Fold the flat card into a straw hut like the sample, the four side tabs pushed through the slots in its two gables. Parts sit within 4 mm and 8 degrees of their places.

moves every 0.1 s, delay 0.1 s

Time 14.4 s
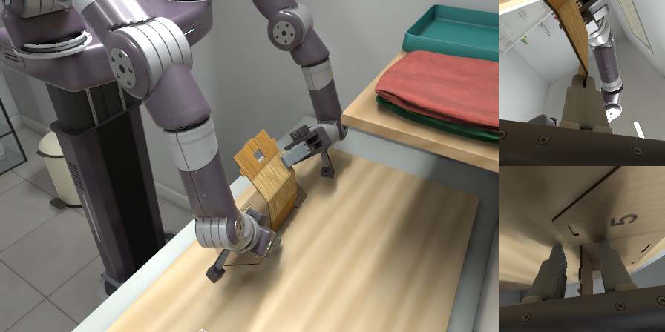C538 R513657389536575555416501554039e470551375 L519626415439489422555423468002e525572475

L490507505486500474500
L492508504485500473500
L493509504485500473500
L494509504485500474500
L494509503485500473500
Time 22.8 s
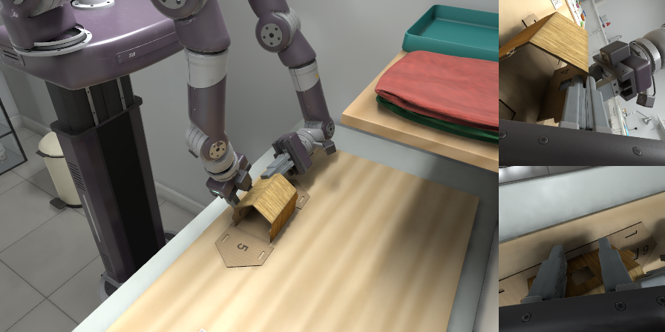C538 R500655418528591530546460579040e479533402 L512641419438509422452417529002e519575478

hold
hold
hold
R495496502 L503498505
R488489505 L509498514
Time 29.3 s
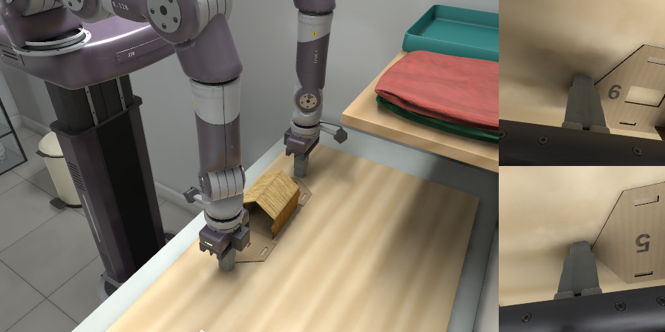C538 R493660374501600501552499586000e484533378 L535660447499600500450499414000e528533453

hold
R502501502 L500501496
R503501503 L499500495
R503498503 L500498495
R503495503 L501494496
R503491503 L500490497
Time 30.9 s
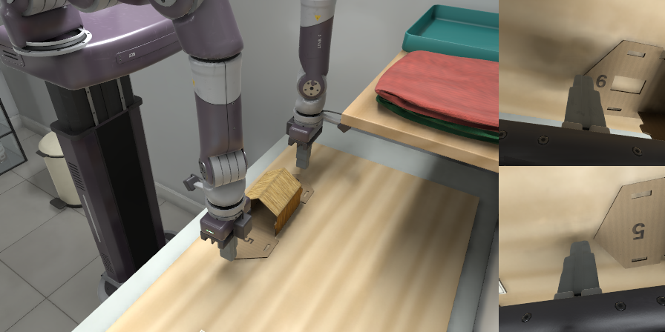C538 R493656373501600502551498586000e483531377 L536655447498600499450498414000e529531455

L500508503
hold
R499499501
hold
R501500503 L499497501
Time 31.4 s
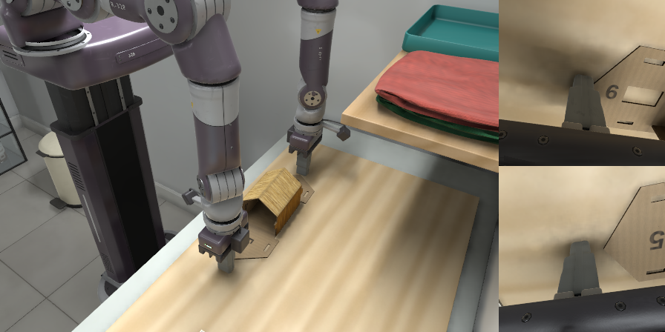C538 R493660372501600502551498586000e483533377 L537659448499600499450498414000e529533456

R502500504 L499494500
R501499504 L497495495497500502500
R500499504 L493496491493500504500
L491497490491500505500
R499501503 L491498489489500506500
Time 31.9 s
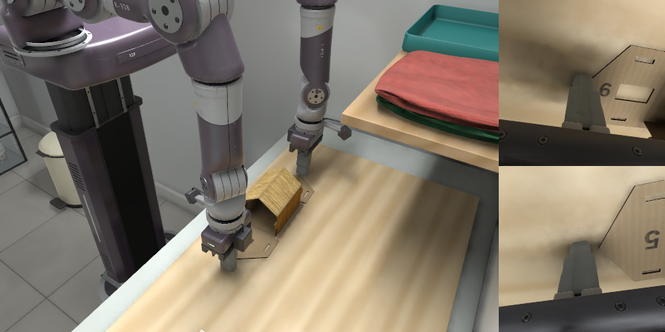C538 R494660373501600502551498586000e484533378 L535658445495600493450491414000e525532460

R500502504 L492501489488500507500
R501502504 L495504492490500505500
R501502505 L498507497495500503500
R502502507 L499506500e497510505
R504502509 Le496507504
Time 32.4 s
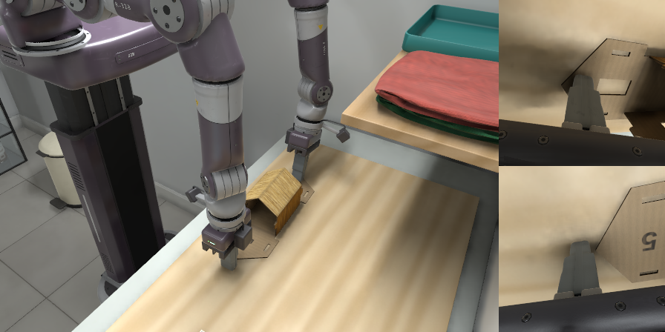C538 R494660374501600501551499586000e485533380 L532659441486597478451474416000e523537466

R504499508
R504496504
R504492502 L499504501
R503489503
R503487504
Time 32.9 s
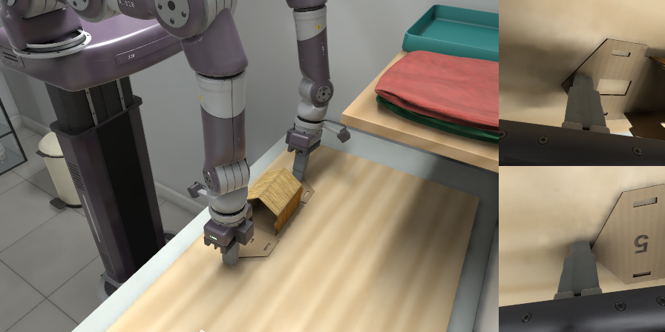C538 R495658376501600501551499586000e486531381 L533659441487597478452475416000e523537466

R503487504
R504486504
R504486505
R502488501
R499491496
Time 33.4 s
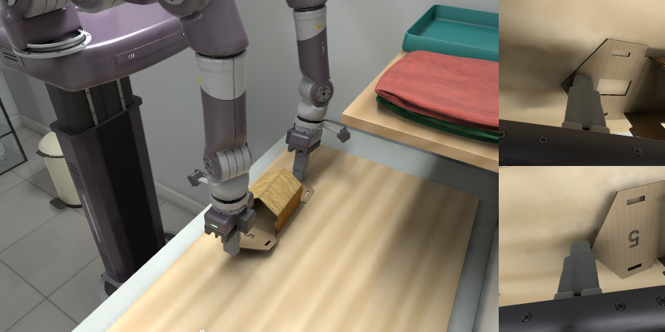C538 R495652378501600501551499586000e485525382 L533659441487597478451475416000e523537466

R502488501501500499500
R509481513502500499500
R514481525502500499500
R517486532502500499500
R518491534
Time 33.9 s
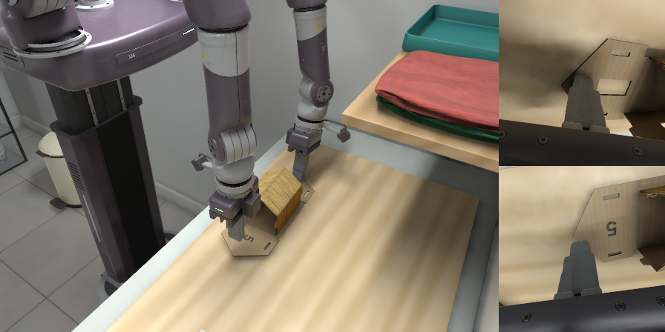C538 R500644384502600503551496586000e487517389 L533659441487597478451474416000e523537466

R519493533
R514495523
R506498510
hold
hold
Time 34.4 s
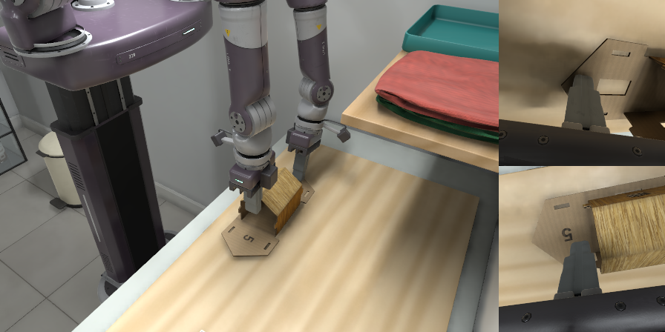C538 R506642396502600504551495586000e490516398 L533659441487597478451474416000e522537466

R500499499
hold
R501499501
R503499505
R506498508500501500500
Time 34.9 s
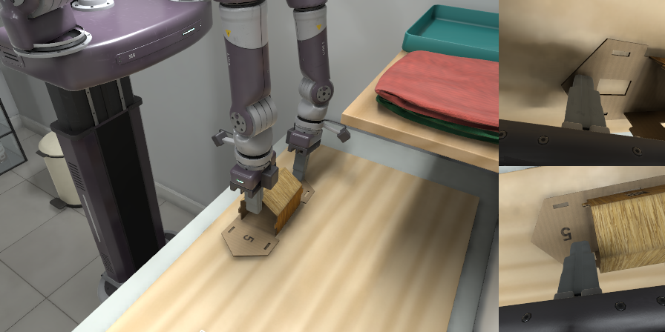C538 R507642396502600504551495586000e490516398 L533659441487597478451474416000e522537466

R506493509
R506487510
R506484512
R508484514
R509485515
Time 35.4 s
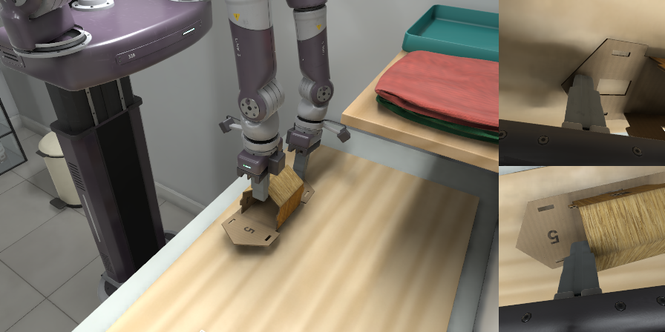C538 R511635402503600504552495586000e490511404 L533659441487597478451474416000e522537466

R510485516
R510487517
R509489515
R505494509
R502498503
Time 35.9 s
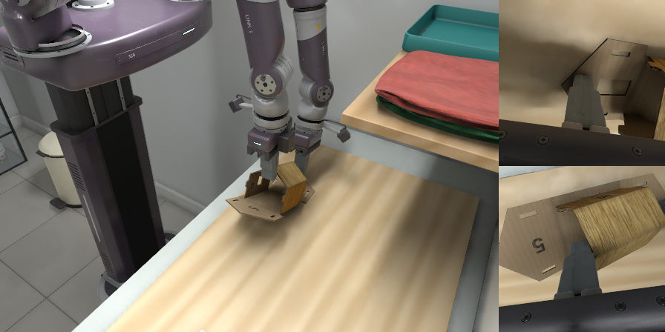C538 R515629409502600504551495586000e490506410 L533659441487597478451474416000e522537466

hold
hold
hold
R496505493
R491510486
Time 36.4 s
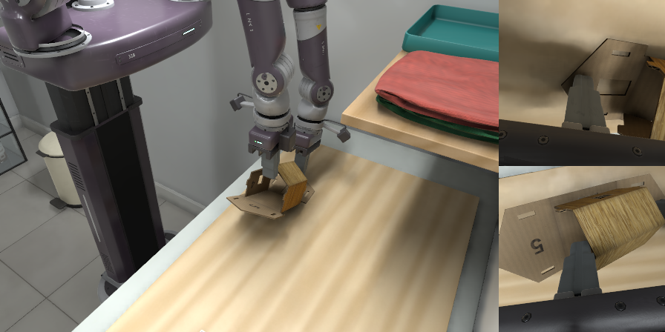C538 R515630408503600504551495586000e490507409 L533659441487597478451474416000e523537466

R489513483 L499502501
R490514484 L499499501
R491514487 L499496501
R491514488 L499493501
R490514487 L499490501
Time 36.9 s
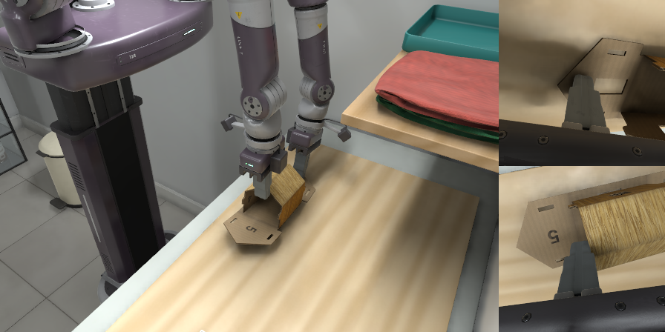C538 R510638400502600505551495586000e490513402 L533657441486597478451474416000e522536466

R489512485 L499489501
R485507478 L500488502501501499500
R480502470 L501488504502501499500
R477504464 L505489511503500498500
R475510463 L509491518504500498500
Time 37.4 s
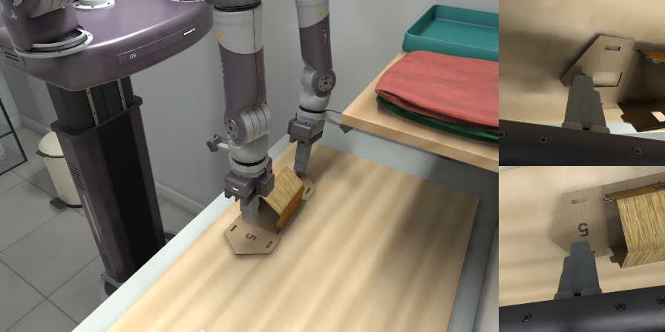C538 R502642386502600505551495586000e487516389 L534652444488597481450477416000e523529467

R477518466499500500500 L511495521505500497500
R481525472498500501500 L510502520506500497500
R487529484 L506510512506500497500
R494527494 L501514504506500497500
R497521499498500500500 L498515500504500497500
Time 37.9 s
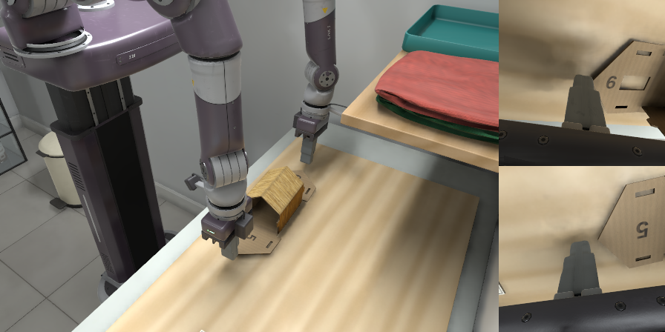C538 R494655374501600503551497586000e483528378 L539654451493599490449488415000e527530466

R498514501 L498512499503500498500
R499507502 L498507499
R499502501500500500500 L498502500500500499500
hold
R499499501
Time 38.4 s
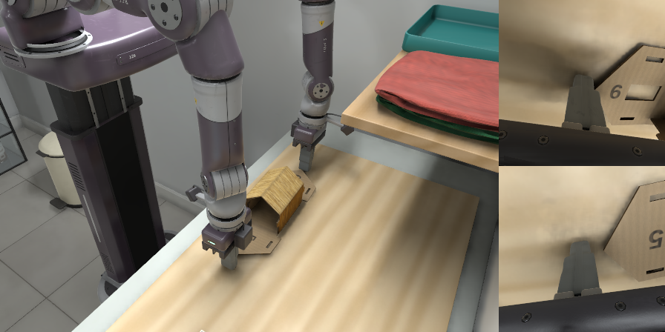C538 R494659374501600502551498586000e484532378 L538658451495600493449491414000e527533464

L499499501
hold
hold
R502501505 L500503501503499499500
R505503510500499499500 L499506500505499497500
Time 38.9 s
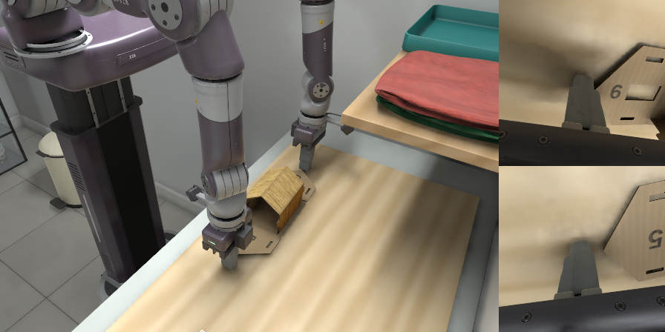C538 R495659374501600502551498586000e484533379 L538658451496600495450493414000e528533463

R506503511 L497505497
R505500510 L495501494
R503494507502500499500 L495495495498500501500
R501488506505500498500 L496489496496500502500
R503481508510500494500 L496483495492500505500
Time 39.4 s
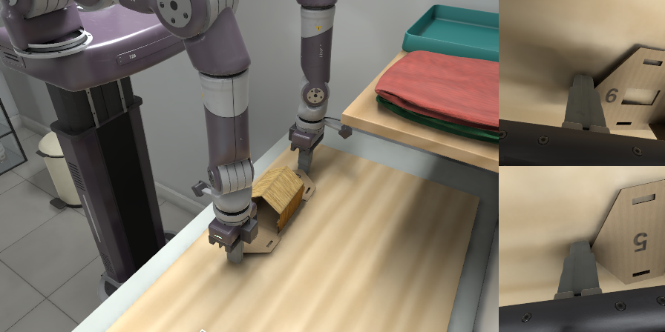C538 R497658378502600504551495586000e484531382 L537657449497600495450494414000e527532461

R504477511513500492500 L494478492488500507500
R507476513512500492500 L492476488488500507500
R508478515510500494500 L490477486490500506500
R509480517 L489479484
R509481519 L489481483
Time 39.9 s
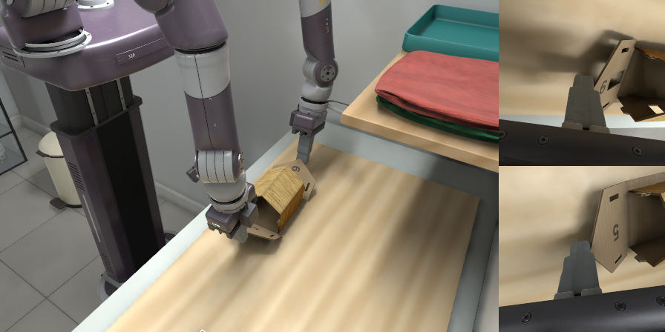C538 R500646384513597521549475584000e478523381 L534646443487597479452475416000e522524467

R509483518500500501500 L491483482500500499500
R508486518498500502500 L490486483502500498500
R508490517496500502500 L489490483503500498500
R508495516496500502500 L489494484503500499500
R507498514 L491498487502500499500
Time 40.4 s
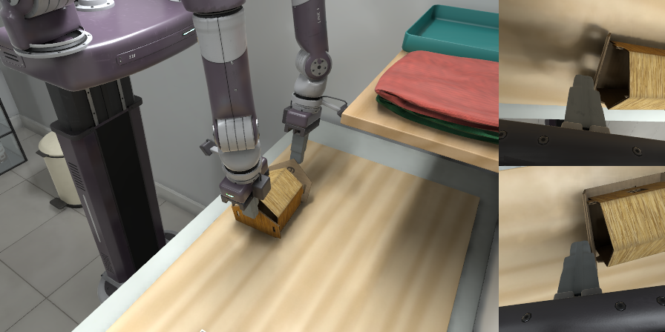C538 R506640393510598517550481584000e483516390 L529640434490598483451480415000e518518459

R506500511 L493500490
R504501509 L495501491
R503501508 L495500492
R503501507 L495500494
R503500506 L496500496
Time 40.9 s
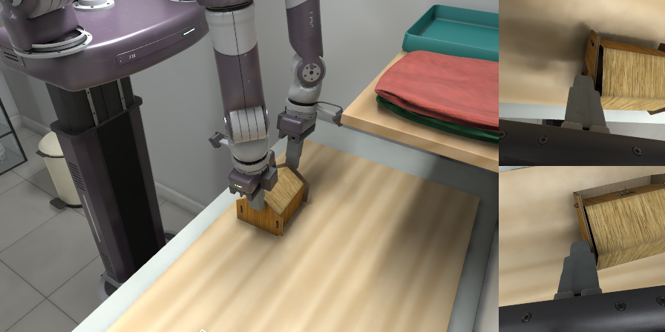C538 R508640397509598516550481585000e485517394 L526640430490598484451481415000e515518455

R502500505 L497500496
R501500504 L497500497
hold
R500500501 L499500499
R497499497 L501500504
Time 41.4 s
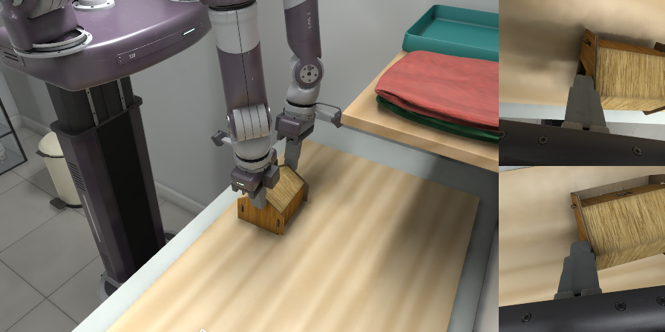C538 R509640398509598516550482585000e486517395 L526640429491598484451482415000e515518454

R494498491 L505499510
R489497482 L510497519
R485497476 L513497526
R483498474 L514498528
R484499477 L513499526
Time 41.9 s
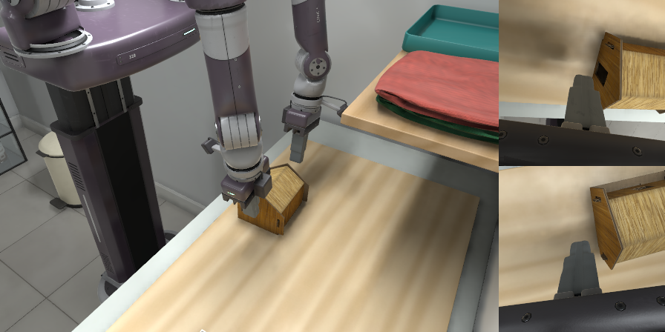C538 R503640388510598517550481584000e481516387 L531640439490598483451481415000e519517462

R490499486 L508499516501500500500
hold
R498500500
hold
hold
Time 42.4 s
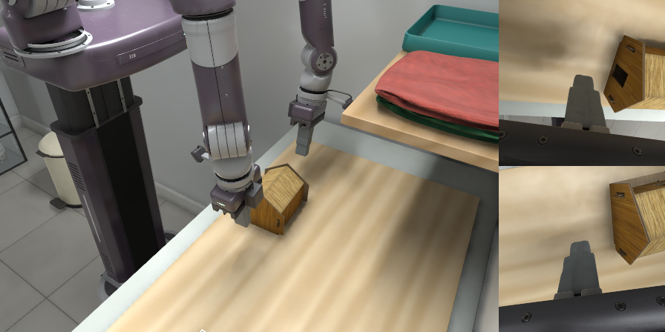C538 R501640385510598517550481585000e479516384 L534639442490598484451481415000e522517464

hold
hold
R499499501
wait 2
R486489503500500500540 L490490511500500500540
R472480506500500500540 L481480522500500500540
R465475507500500500540 L477475527500500500540
R465476508500500500531 L476475527500500500530
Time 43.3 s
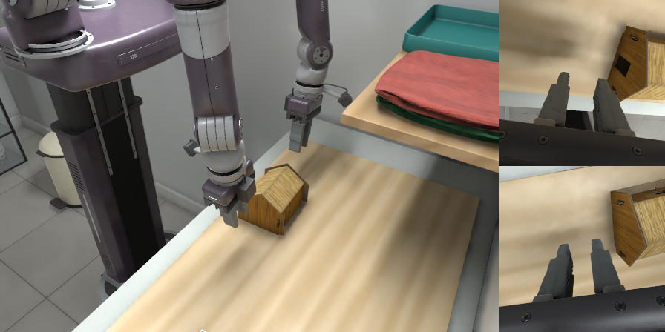C538 R494634386510598516550481585049e473508385 L529634448490598484451481415054e517509470

R466476507 L477476527
R468479506 L480479525
R480487504 L487487515
R492495503
L499500501
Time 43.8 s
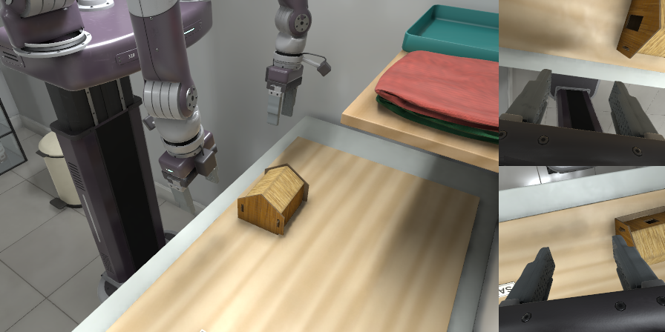C538 R480624388510598516550481584070e464499386 L520624459490598484451481415070e511501477

hold
L499499501
hold
hold
R498499500
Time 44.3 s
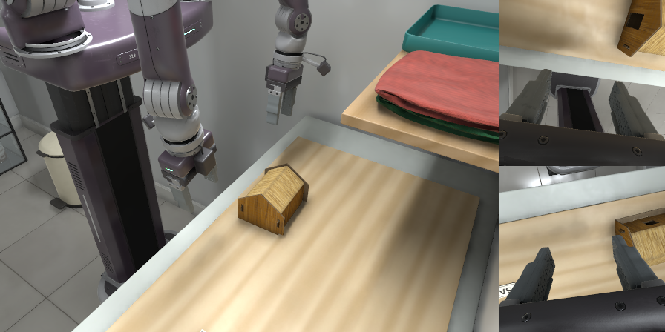C538 R480624389509598516550481584070e464499386 L520624459490598484451481415070e511500477

hold
hold
hold
hold
hold
